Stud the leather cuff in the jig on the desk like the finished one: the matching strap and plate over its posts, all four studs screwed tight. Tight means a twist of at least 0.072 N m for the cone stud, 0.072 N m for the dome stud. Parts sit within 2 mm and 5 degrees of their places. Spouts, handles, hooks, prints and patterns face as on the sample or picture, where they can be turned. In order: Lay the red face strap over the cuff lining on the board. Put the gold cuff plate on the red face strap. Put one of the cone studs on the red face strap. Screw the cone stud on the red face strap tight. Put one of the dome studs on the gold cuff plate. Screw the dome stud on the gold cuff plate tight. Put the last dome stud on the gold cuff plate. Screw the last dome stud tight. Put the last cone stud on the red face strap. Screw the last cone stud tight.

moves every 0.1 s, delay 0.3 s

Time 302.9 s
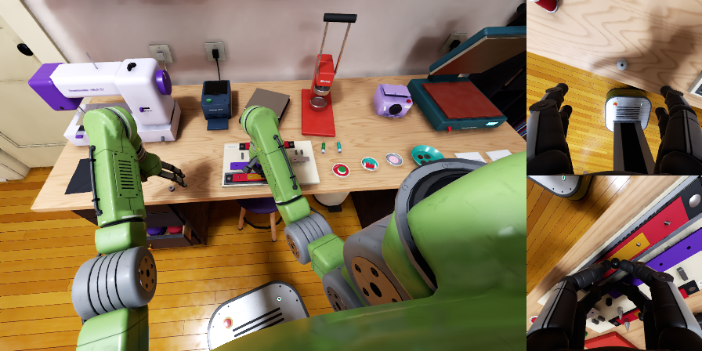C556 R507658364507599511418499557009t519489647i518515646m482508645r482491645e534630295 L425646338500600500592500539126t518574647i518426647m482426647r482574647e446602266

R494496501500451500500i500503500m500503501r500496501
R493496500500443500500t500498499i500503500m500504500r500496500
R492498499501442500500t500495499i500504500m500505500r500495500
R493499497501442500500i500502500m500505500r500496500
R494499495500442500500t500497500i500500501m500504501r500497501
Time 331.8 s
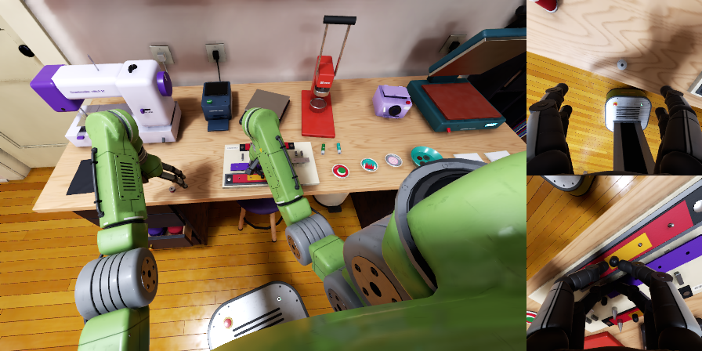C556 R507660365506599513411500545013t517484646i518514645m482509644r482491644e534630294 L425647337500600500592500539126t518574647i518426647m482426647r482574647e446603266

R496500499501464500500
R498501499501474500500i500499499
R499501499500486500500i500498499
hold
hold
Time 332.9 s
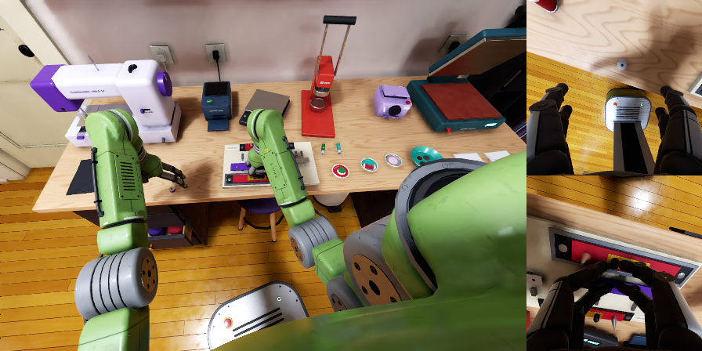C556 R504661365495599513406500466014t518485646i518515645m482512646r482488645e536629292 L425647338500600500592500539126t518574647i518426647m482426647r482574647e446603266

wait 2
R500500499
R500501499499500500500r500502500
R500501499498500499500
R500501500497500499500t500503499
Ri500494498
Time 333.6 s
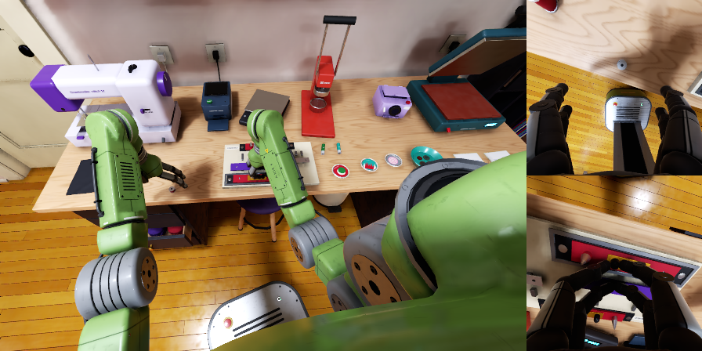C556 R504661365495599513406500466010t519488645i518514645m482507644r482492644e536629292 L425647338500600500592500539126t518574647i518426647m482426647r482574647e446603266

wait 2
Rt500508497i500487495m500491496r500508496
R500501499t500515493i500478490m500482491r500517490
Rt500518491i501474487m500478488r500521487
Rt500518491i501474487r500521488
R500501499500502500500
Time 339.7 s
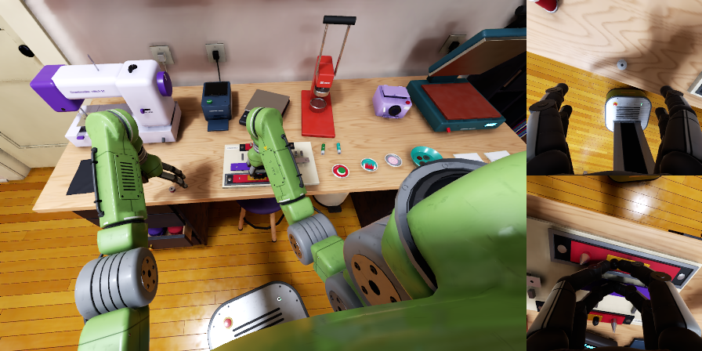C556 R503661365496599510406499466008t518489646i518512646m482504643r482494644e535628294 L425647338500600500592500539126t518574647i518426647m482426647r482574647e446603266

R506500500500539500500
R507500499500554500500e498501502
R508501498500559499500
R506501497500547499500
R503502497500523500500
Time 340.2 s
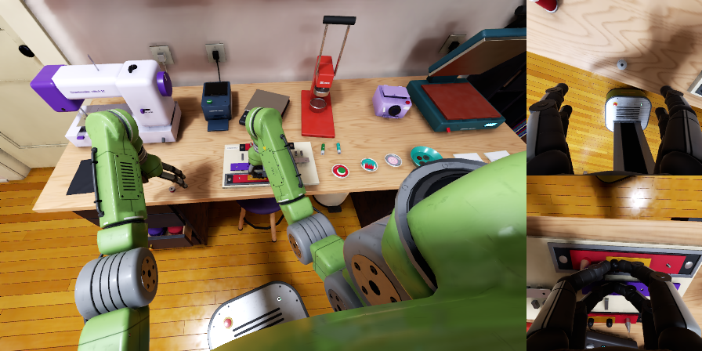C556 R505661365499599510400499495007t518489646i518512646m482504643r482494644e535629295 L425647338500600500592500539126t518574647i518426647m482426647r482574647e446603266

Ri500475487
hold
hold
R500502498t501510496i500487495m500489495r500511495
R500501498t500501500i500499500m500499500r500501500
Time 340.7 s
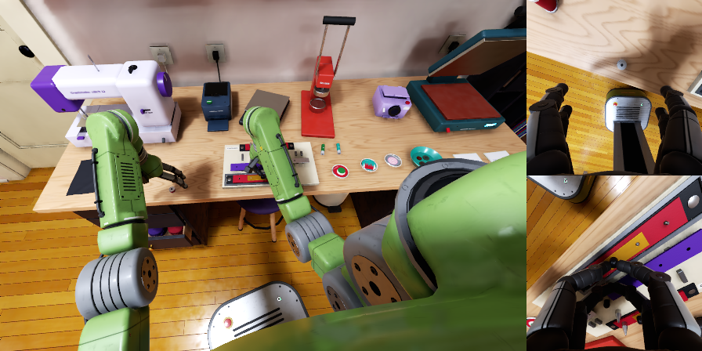C556 R507661365505599509417500555006t517489646i518510645m482504643r482494644e534629295 L425648338500600500592500539126t518574647i518426647m482426647r482574647e446603266

Rt500499500i500501500m500501500r500499500
R500500498t500499500i500501500m500501500r500499500e500497498 Le500501501
R499498498502495499500t500498499i500501499m500502499r500498499
R499495499504486498500i500502500m500502500
R496494500503468499500t500497500i500503500m500502500r500498500
R494494501501451500500t500499500i500502500
R493497500501442500500t501499500m500506501r500495501
R493499499501441500500t501499500i500501501m500507502r500494502
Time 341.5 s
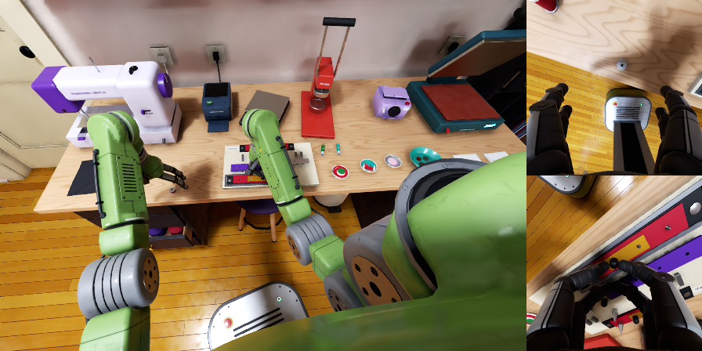C556 R507661364506599511412500547012t517486646i518514645m482507644r482491644e535630293 L425649338500600500592500539126t518574647i518426647m482426647r482574647e446605266

R493500497500442500500i500501501m500507502r500494502
R494499495500442500500i500501501m500505501
R495499493501441500500i500501501m500503501
R496499492501441500500
R498499492500441500500r500499500
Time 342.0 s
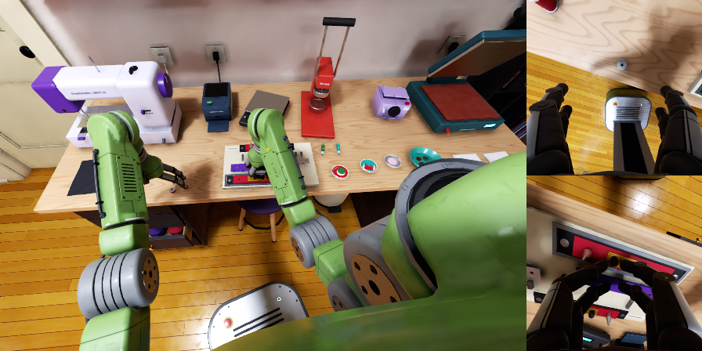C556 R503660365493599512414500449017t518483646i518516646m482514646r482485646e536628292 L425648338500600500592500539126t518574647i518426647m482426647r482574647e446604266

R499499492500441500500
R501500492501441500500
R503499492501441500500
R505499492500441500500
R505500493500441500500
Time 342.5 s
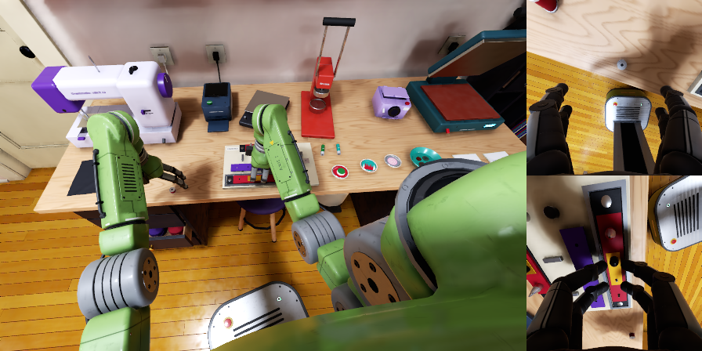C556 R501660360486599499508500400018t518483646i518517647m482517647r482483646e537621293 L425648338500600500592500539126t518574647i518426647m482426647r482574647e446604266

R506500495501441500500
R507501497501442500500
R507503498500450500500
R506504499500460500500
R503503499500477500500e498500501
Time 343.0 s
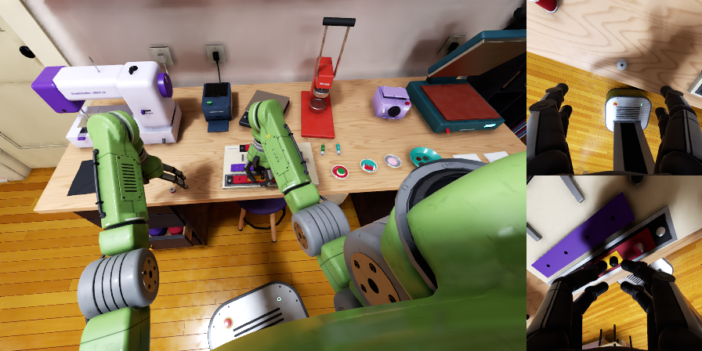C556 R503660357495599487593500463018t518483646i518517647m482517647r482483646e536611294 L425648338500600500592500539126t518574647i518426647m482426647r482574647e446604266

hold
hold
hold
Rt501502501i500497500m500497500r500502501
R500499499500502500500t501504501i500494500m500495500r500504501
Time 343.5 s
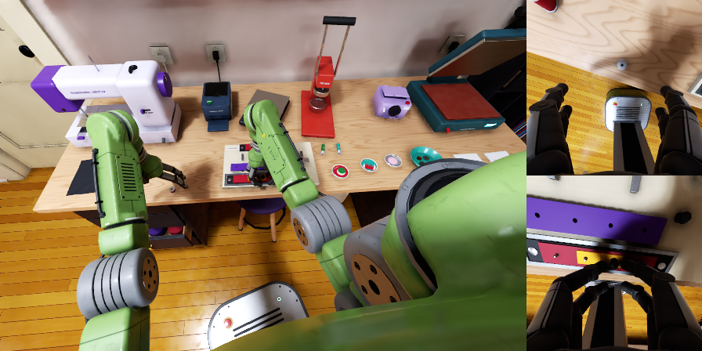C556 R506661356503599486598500522018t518483646i518517647m482517647r482483646e535607295 L425648338500600500592500539126t518574647i518426647m482426647r482574647e446604266

R500499499500505500500t500504500m500495500r500504500
R499499499500510500500i500496499m500497499
R497499499500524500500t500505498i500492497m500493497r500507497
R495499500500538500500i500492496r500507497
R494500501500547500500t500506498i500492497m500494498r500507498
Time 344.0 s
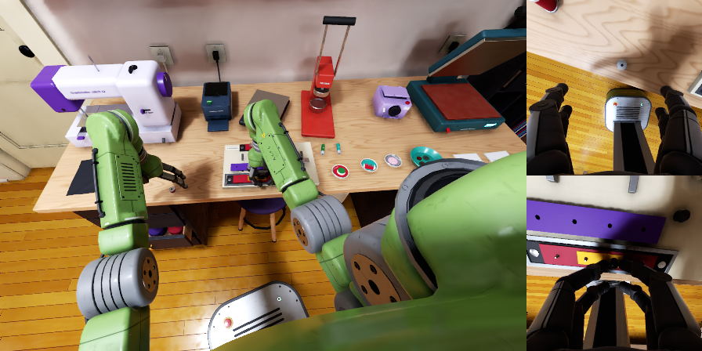C556 R506661357502599486598500518012t519486647i518514647m482513647r482486647e535607295 L425648338500600500592500539126t518574647i518426647m482426647r482574647e446604266

R494500502500553500500
R495500503500555500500
R495500503500556500500
R496500504500556500500
R497500505500556500500
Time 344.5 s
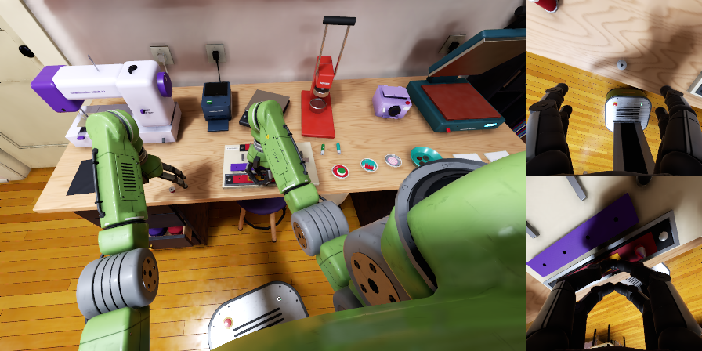C556 R503661357493599488586500449009t518488646i518512646m482507644r482493645e536613295 L425648338500600500592500539126t518574647i518426647m482426647r482574647e446604266

R499500506500556500500
R500501507500556499500
R501502507499556499500
R502502506499554498500
R503502505499547499500
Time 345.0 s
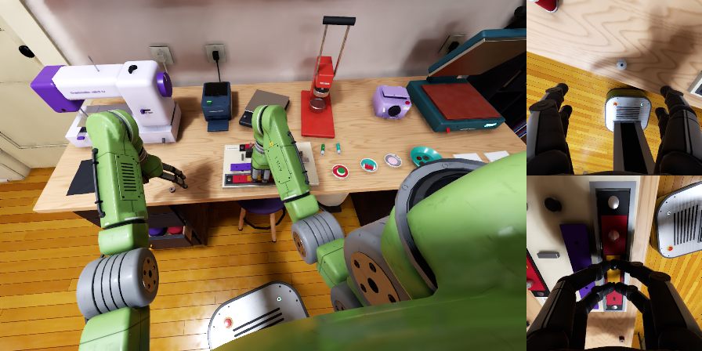C556 R501661361486599501498500400008t518488646i518512646m482507644r482493645e537624293 L425648338500600500592500539126t518574647i518426647m482426647r482574647e446604266

R503502504499537499500
R502502503500521499500
R501501501500507500500
R500501501
hold
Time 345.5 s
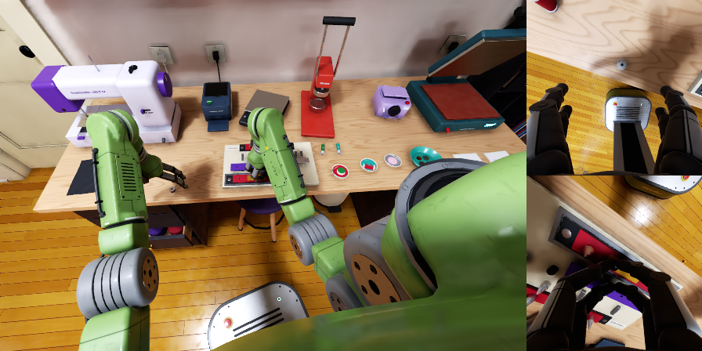C556 R502661364493599508420500440008t518488646i518512646m482507644r482493645e536629294 L425648338500600500592500539126t518574647i518426647m482426647r482574647e446604266

R500501500501501500500
R500501501501506500500
R500502503500512500500i499493497
R501502503500515500500i499493498
R502501501500515500500i499493498
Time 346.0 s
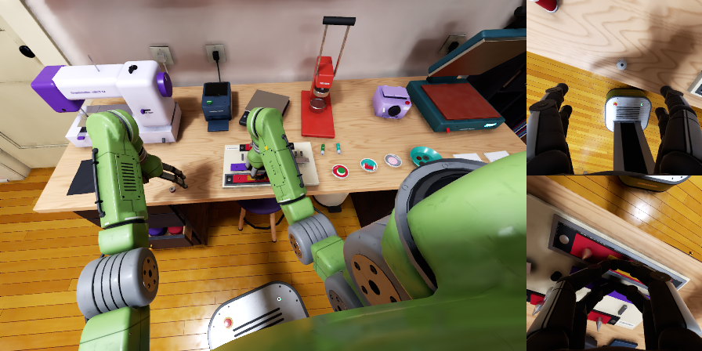C556 R502661365494599509415500447008t518488646i518512646m482507644r482493645e535629294 L425648338500600500592500539126t518574647i518426647m482426647r482574647e446604266

R501501501500509499500i498493498
Ri498493498
Ri498493498
Ri498493498
Rt500507497i498490496m500496498r500504498
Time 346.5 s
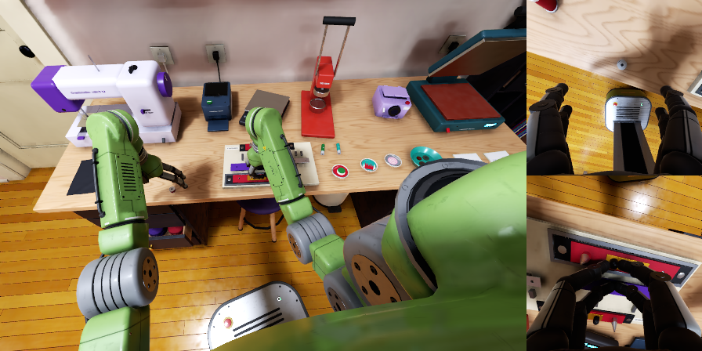C556 R503661365496599510405500468009t518487646i518512646m482507644r482493645e535629295 L425648338500600500592500539126t518574647i518426647m482426647r482574647e446604266

R501501499t500513494i498481492m500487494r500513494
R501502499t500520490i498472485m500478488r500521487
Ri498472485r500521488
R501502500500500500500i498472485r500521488
R501502500500503500500i498472485
R502502500500509500500i498472485
R505502500500528500500i498473485
R507502499500548500500i498473485e499501500
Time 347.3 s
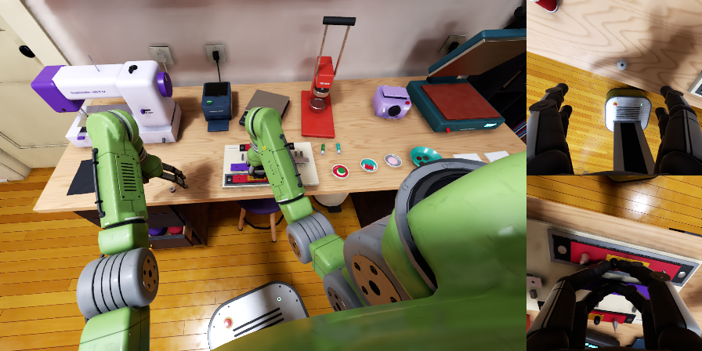C556 R503661366496599510405500469007t518489646i518511646m482505643r482495644e535629295 L425648338500600500592500539126t518574647i518426647m482426647r482574647e446604266

R508502498500557500500i498473485
R508502497500554500500i498474486
R505503496500534499500i498475487
R501503496t502520490i498477489
R499503496499502500500i498478489
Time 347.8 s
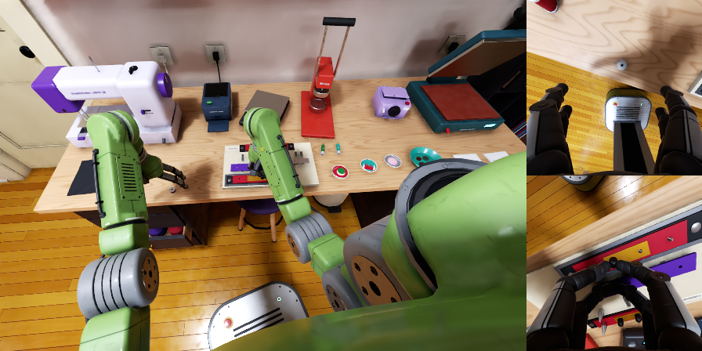C556 R506662366503599510408499540005t517489646i518509644m482505643r482495644e534630295 L425648338500600500592500539126t518574647i518426647m482426647r482574647e446604266

Ri497478489e503490494
Rt502519490i497477489
Rt501514493i498483492m500484491r500516491
Rt500505498i499494498m500494498r500506498
R499502497t500499500i500501500m500501500r500499500
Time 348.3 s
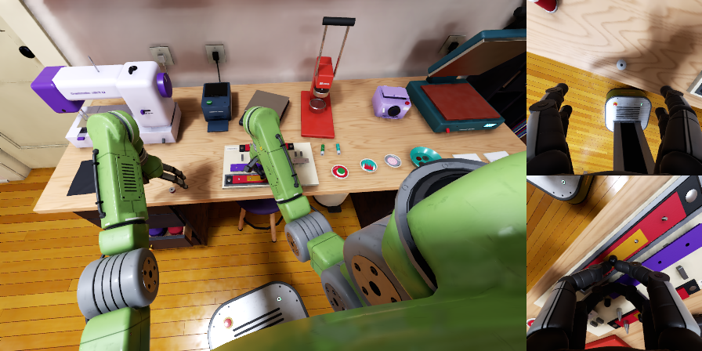C556 R507661365505599509418499558003t517489646i518508644m482505643r482494644e534630296 L425648338500600500592500539126t518574647i518426647m482426647r482574647e445604266

Rt500499500i500501500m500501500r500499500
R499500497t501499500i500501500m500502500r500499500
R499497497500499499500t501499500i500502500m500502500r500498500
R500493498500495499500t501499500i500502500
R501487499501482500500t500499499
R503482502501468500500m500504500r500496500
R509485510501457499500t500499500i500503501m500506501r500494501
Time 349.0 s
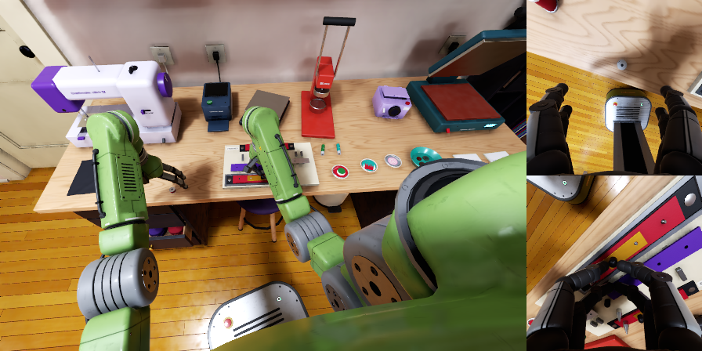C556 R507661365506599509418500557010t518486646i518511644m482508644r482492644e534630295 L425648338500600500592500539126t518574647i518426647m482426647r482574647e446604266

R516491519501452499500t501499501i500503502m500507502r500494502
R519497524501450500500t501499501i500504502
R519500525501449500500r500497501
R517501522502449500500t500499500m500502501
R514501517502451501500
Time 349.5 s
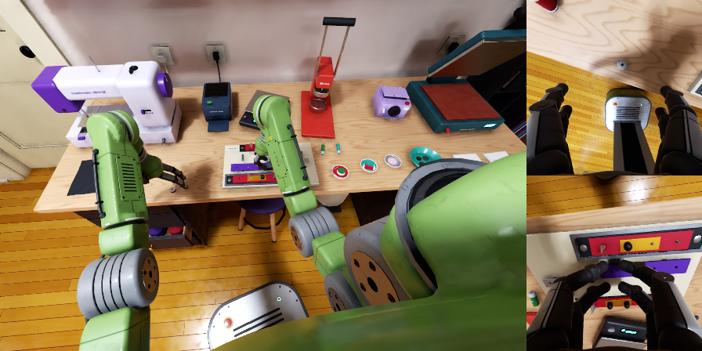C556 R511654371499599512401500490015t518484646i518515646m482514645r482486646e536625297 L425648338500600500592500539126t518574647i518426647m482426647r482574647e446604266

R510500512502459501500
R506500507501470500500
R503499503501484500500
hold
Re500479495
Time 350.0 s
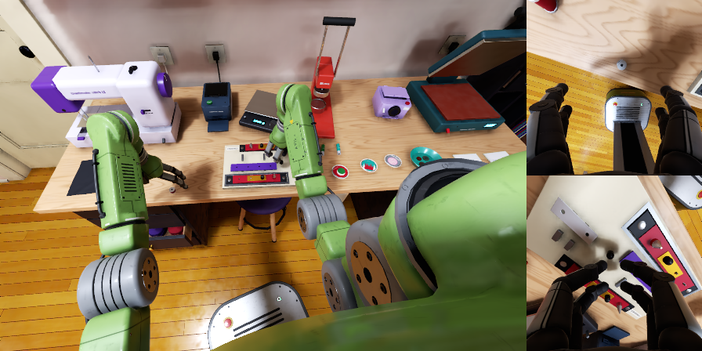C556 R518655381488599508443500418018t518483646i518516646m482516647r482483646e540620304 L425648337500600500592500539126t518574647i518426647m482426647r482574647e446604266

hold
R500501499500500500500
R500506499
R500510499
R499513499
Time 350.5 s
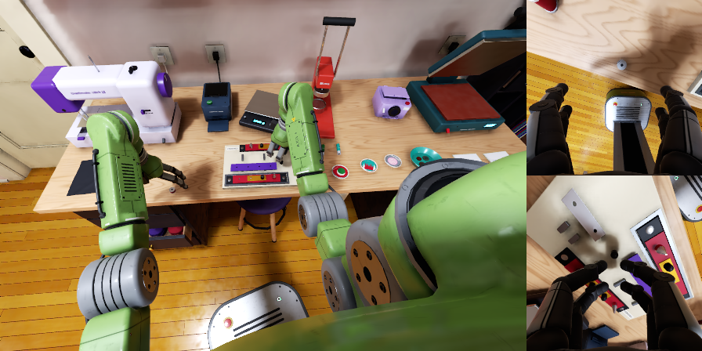C556 R519655382488599507450500413018t518483646i518516646m482517647r482483646e540619306 L425648337500600500592500539126t518574647i518426647m482426647r482574647e446604266

R499514500
R499512499
R500508499
hold
hold
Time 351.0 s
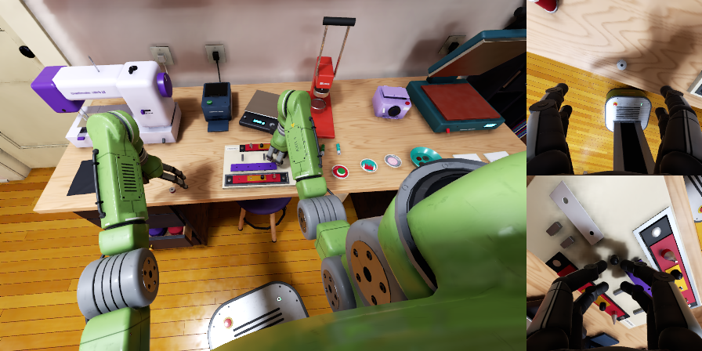C556 R518662382488599507450500413018t518483646i518516646m482517647r482483646e540622305 L425648337500600500592500539126t518574647i518426647m482426647r482574647e446604266

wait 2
R500500498t500505500i500495500m500495500r500504500
hold
Rr500504500
Rt500502499i500496499m500497499r500503499
Rt500505498i500491496m500493497r500507497
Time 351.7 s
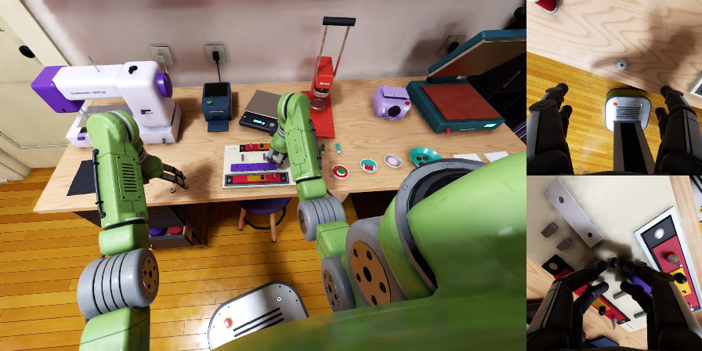C556 R518664381487599507450500413013t518485646i518515647m482515647r482485646e540623304 L425648337500600500592500539126t518574647i518426647m482426647r482574647e446604266

Rt500506497i500490495m500492496r500508496
Rt500507497i500489496m500492497r500507497
Ri500491497r500504499
hold
R500498499m500497499
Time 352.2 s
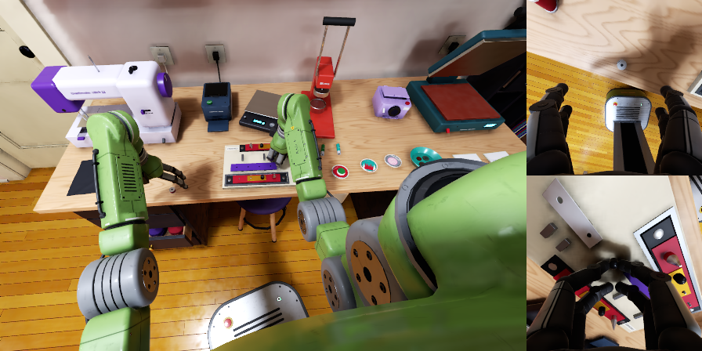C556 R518664381487599507450500413009t518487646i518512646m482507644r482492644e540623304 L425648337500600500592500539126t518574647i518426647m482426647r482574647e446604266

R500495499
R500491499500499500500
R500488499500495500500
R500485498500482500500
R499483497500468499500
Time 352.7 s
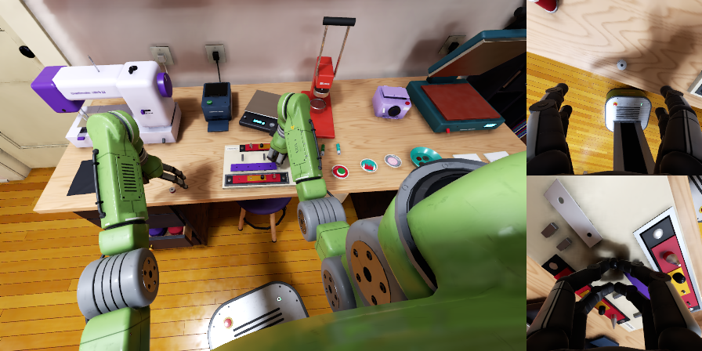C556 R518663381487599507450500413009t518487646i518512646m482506644r482493644e540623304 L425648337500600500592500539126t518574647i518426647m482426647r482574647e446604266

R493484492500456500500
R488487485500448500500
R484493480500445500500
R482497478500444500500
R482499478500445500500
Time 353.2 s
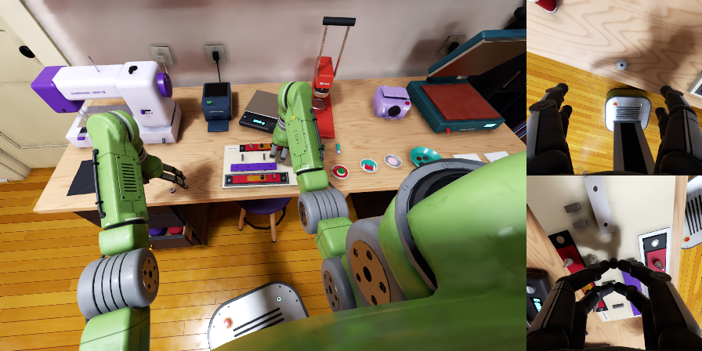C556 R517655380486599501492500400009t518487646i518512646m482506644r482493644e540616307 L425648337500600500592500539126t518574647i518426647m482426647r482574647e446604266

R482499478500445500500
R482499478500445500500
R482499478500445500500
R483500479500445500500
R484500479500446501500e491494490
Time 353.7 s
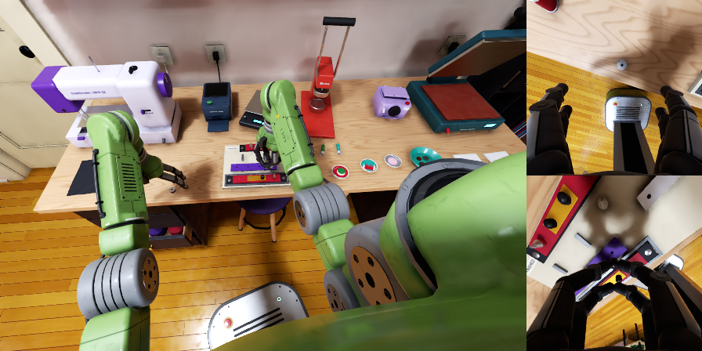C556 R508654368492599489582500443009t518487646i518512646m482506644r482493644e536607303 L425648337500600500592500539126t518574647i518426647m482426647r482574647e446604266

R486501482500454501500e493501491
R489503485500464500500e494502492
R493506490499478500500
R497507495
R499507498500498500500
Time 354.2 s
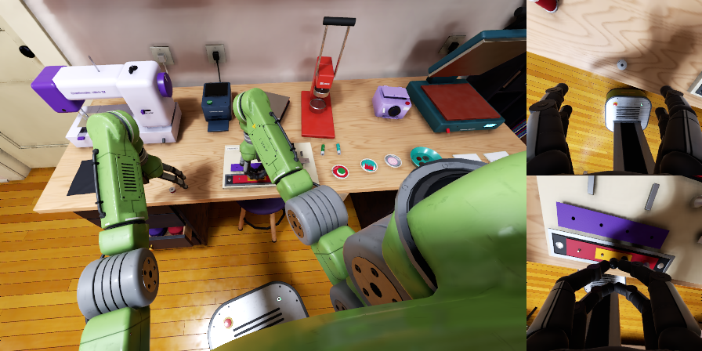C556 R500654357505599488593500538009t518487646i518512646m482506644r482493644e532602297 L425648338500600500592500539126t518574647i518426647m482426647r482574647e446604266

R500505500
hold
hold
hold
R498502501
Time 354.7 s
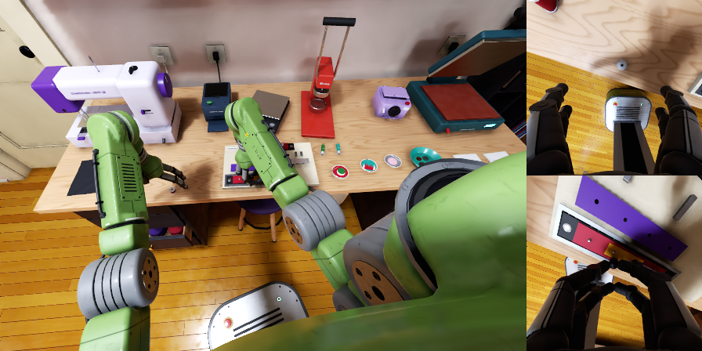C556 R498658355508599488583500556009t518487646i518512646m482506644r482493644e531603295 L425648338500600500592500539126t518574647i518426647m482426647r482574647e446604266

R497505504
R498505503
R500505501
R500505500
R500504499
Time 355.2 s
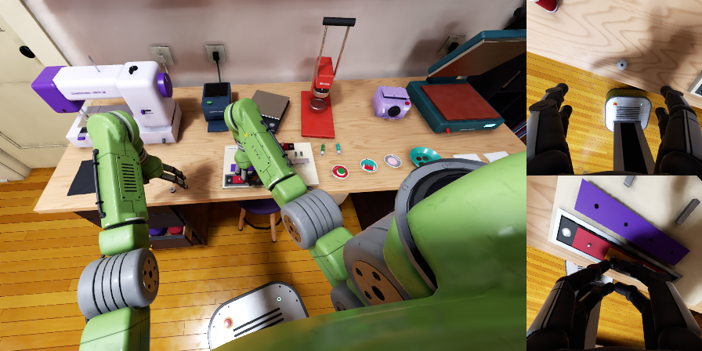C556 R497659356508599488583500556009t518487646i518512646m482506644r482493644e530604297 L425648338500600500592500539126t518574647i518426647m482426647r482574647e446604266

hold
hold
R499500498500511500500
R497500498500525500500
R495500498500540500500
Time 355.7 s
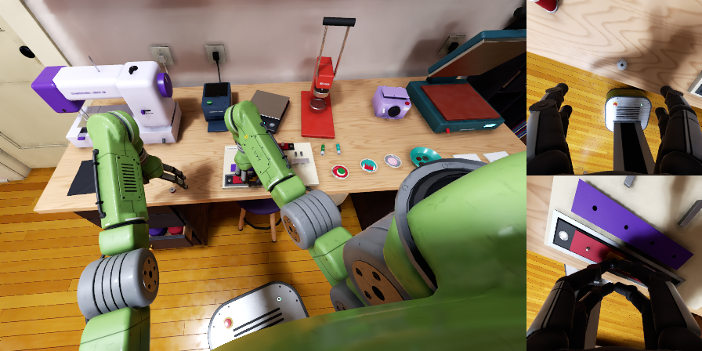C556 R497661356508599489583500556009t518487646i518512646m482506644r482493644e530605297 L425648338500600500592500539126t518574647i518426647m482426647r482574647e446604266

R494500499500552501500
R493501500500557501500
R493501501500558500500
R494500503500558500500
R495500504500558500500
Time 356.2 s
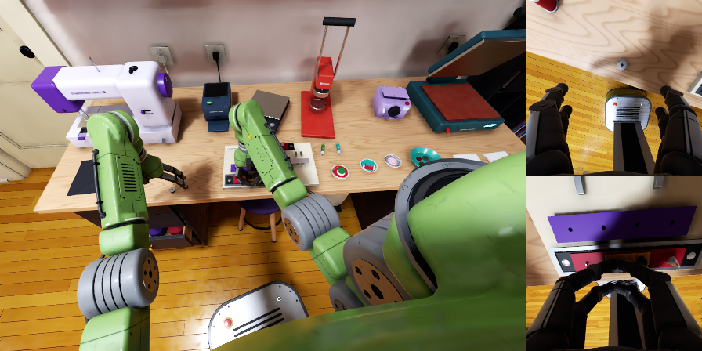C556 R494661356498599486600501491009t518487646i518512646m482506644r482493644e531610297 L425648338500600500592500539126t518574647i518426647m482426647r482574647e446604266

R496500505500558500500
R498500506499558500500
R499500506499558500500
R500501506500558500500
R502500506500558500500
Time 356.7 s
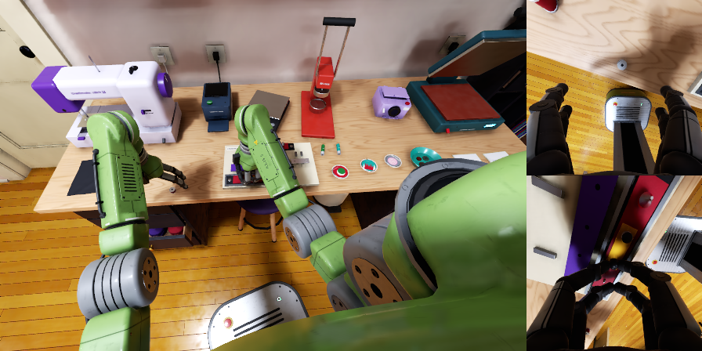C556 R490661358487599495538500408009t518487646i518512646m482506644r482493644e532621296 L425648338500600500592500539126t518574647i518426647m482426647r482574647e446604266

R504500506500558500500
R505500505500558500500
R506500504500559500500
R507500503500558500500
R508500501500558500500
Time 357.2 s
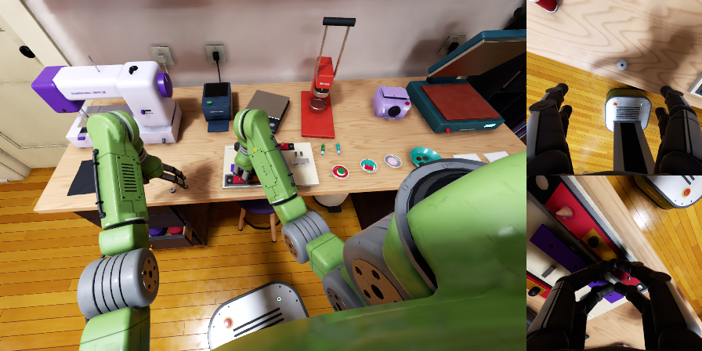C556 R491661363490599509436500424009t518487646i518512646m482506644r482493644e532629295 L425648338500600500592500539126t518574647i518426647m482426647r482574647e446604266

R508500499500558500500
R507500498500556500500
R506501498500549500500
R505500497500539500500
R503500498500522500500
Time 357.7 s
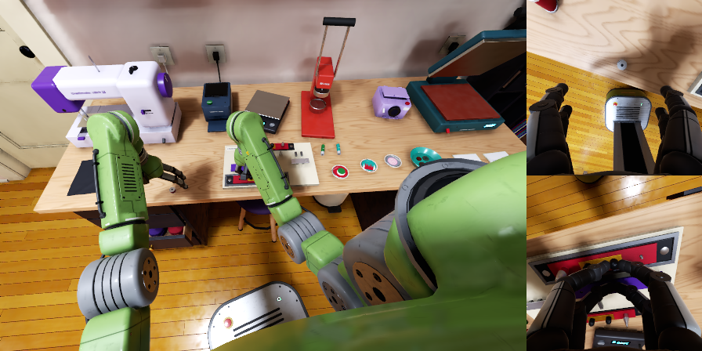C556 R495661364503599513402500522009t518488646i518512646m482506644r482493644e530631295 L425648338500600500592500539126t518574647i518426647m482426647r482574647e446604266

Re503486495
hold
Re504486494
hold
hold
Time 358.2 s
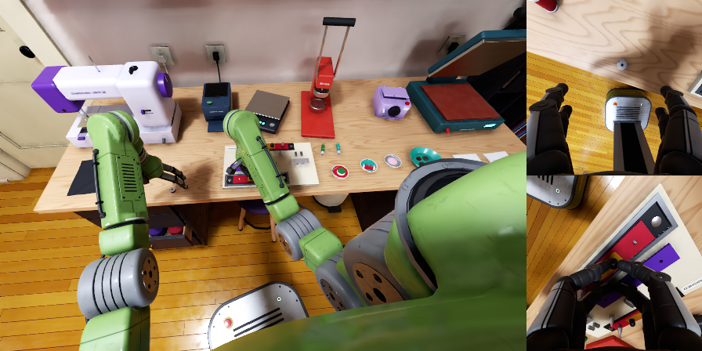C556 R497661364509599511424500565009t518487646i518512646m482506644r482493644e529630297 L425648338500600500592500539126t518574647i518426647m482426647r482574647e446604266

R500499499500494500500t500505499i500493498r500503499
R500497500500485500500t500502500i500498500m500499500r500501500
R497496501500468500500t500499500i500501500m500501500r500499500
R495495502501453500500t500498500m500501500r500499500
R494496501501446500500t500497500i500502500m500502500r500498500
R493499499500445500500t500497500i500503500m500504500r500496500
R493499498500445500500i500504500m500507501r500494501
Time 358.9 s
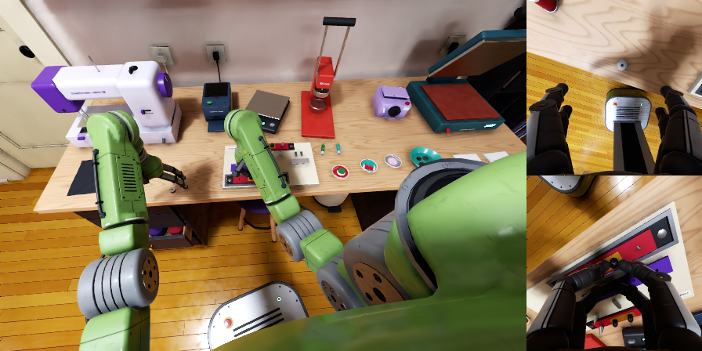C556 R496660364505599513406500535010t518487646i518513647m482507645r482492644e529630296 L425648338500600500592500539126t518574647i518426647m482426647r482574647e446604266

R494499497500445500500m500508502r500493502
R494499495500445500500t500499500
R495499494500445500500m500504501r500496501
R497499493500445500500
R498499492500445501500
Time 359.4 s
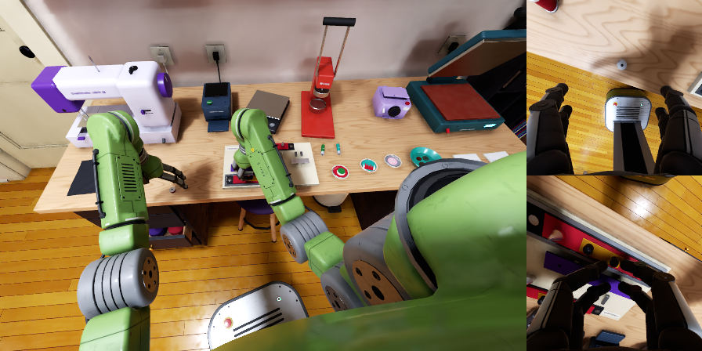C556 R492660363491599511423500437017t518483646i518517646m482514646r482486646e531629295 L425648338500600500592500539126t518574647i518426647m482426647r482574647e446604266

R499500492500445501500m500501500
R501499492501445500500
R503499492501444500500
R504499493500444500500
R505500494500445500500
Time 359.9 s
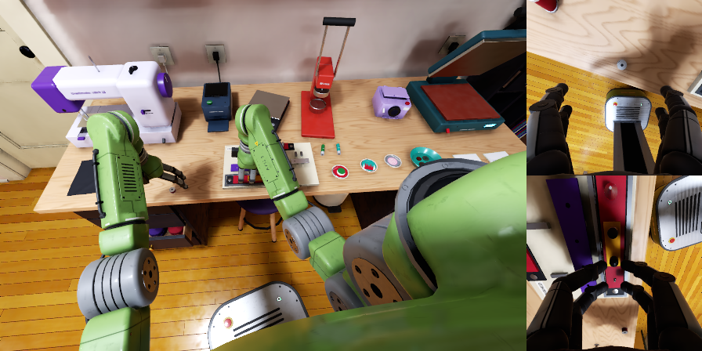C556 R490660359486599498516500401018t518483646i518517646m482517646r482483646e532624296 L425648338500600500592500539126t518574647i518426647m482426647r482574647e446604266

R506500495501445500500
R507500496501444500500
R507501497500447500500
R506503498500456500500
R504504499500468500500
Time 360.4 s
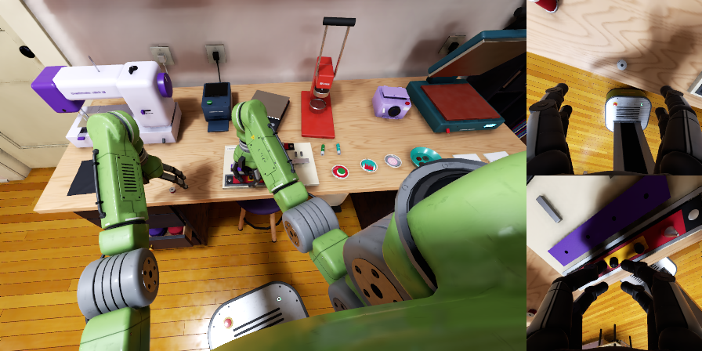C556 R493660356495599487593500464018t518483646i518517646m482517646r482483646e532614297 L425648338500600500592500539126t518574647i518426647m482426647r482574647e446604266

R503502500500483500500
R501500500
Re501492499
Re500492500
R500499499500500500500
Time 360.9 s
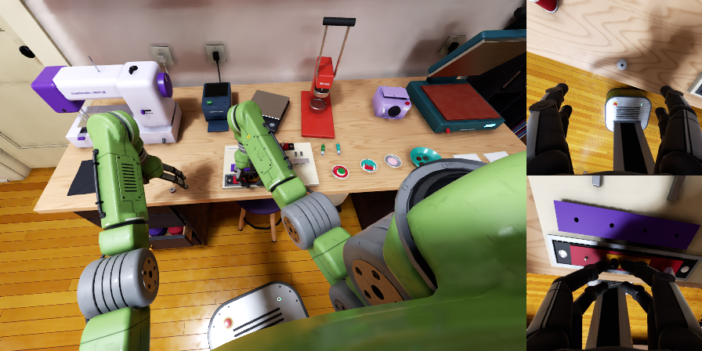C556 R495662356503599486597500524018t518483646i518517646m482517646r482483646e531608297 L425648338500600500592500539126t518574647i518426647m482426647r482574647e446604266

hold
hold
R500499499501501500500t500502500i500498500m500498500r500502500
R500499499501502500500t500505500i500495500m500495500r500504500
R500499498500505500500
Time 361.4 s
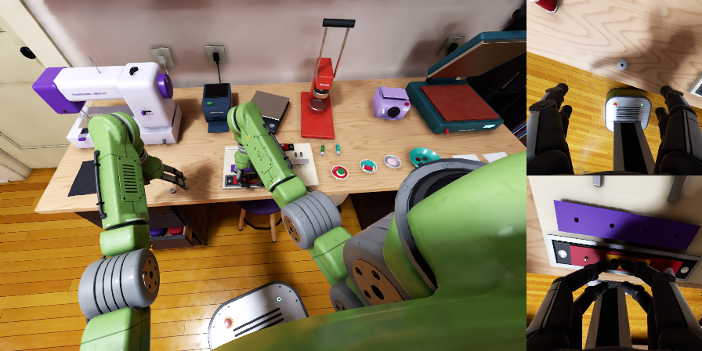C556 R495663356503599486597500524018t518483646i518517646m482517646r482483646e531607297 L425649338500600500592500539126t518574647i518426647m482426647r482574647e446605266

R500500498500510500500t500504500i500496500m500496500r500504500
R498500499500524500500t500502499i500496498m500497499r500503499
R495500500500538500500t500505497i500492496m500493497r500507497
R494499501500548501500t500507496i500489495m500491496r500509496
R494499502500553501500i500490496
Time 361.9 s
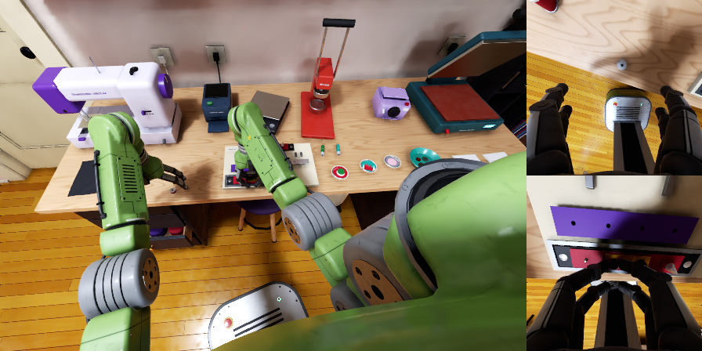C556 R495663356502599487599500511011t518486647i518514647m482513646r482487646e531608297 L425649338500600500592500539126t518574647i518426647m482426647r482574647e446605266

R494499503500556500500t500508497i500489496m500495498r500505498
R495499504500556500500
R496499505500556500500
R498499506500556500500
R499499506500557500500
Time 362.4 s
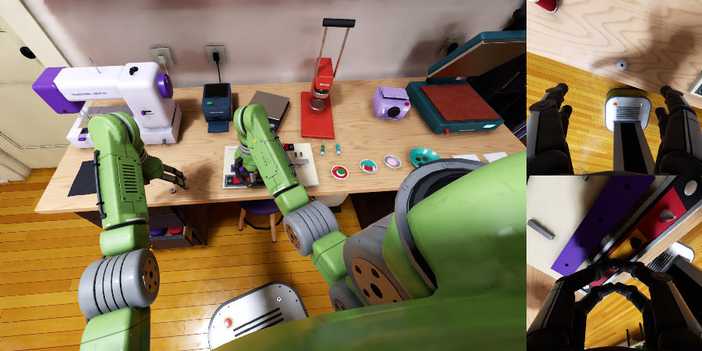C556 R491663357490599491567500425009t518487646i518513646m482506644r482493643e532616296 L425649338500600500592500539126t518574647i518426647m482426647r482574647e446605266

R501499506500557500500
R503499506500557501500
R504499506500556501500
R505499505500556500500
R506499503499556500500
